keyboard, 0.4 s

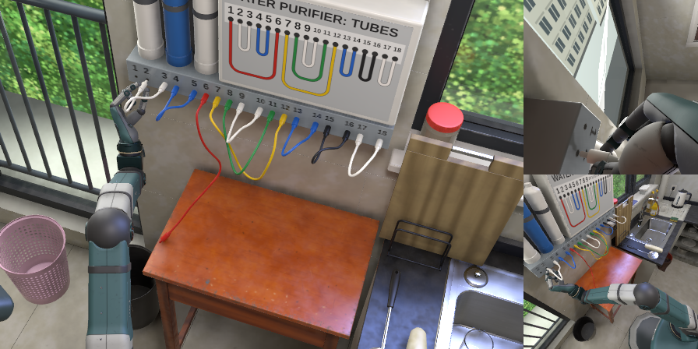R -259 1221 1263, 57 -57 59, -80 -54 25, 3, tips 15 34 124, 16 59 126, 7 45 63. Base. Camera 1649, 3 78 63, 100 -4 0

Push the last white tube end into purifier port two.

> d4 w10 x3
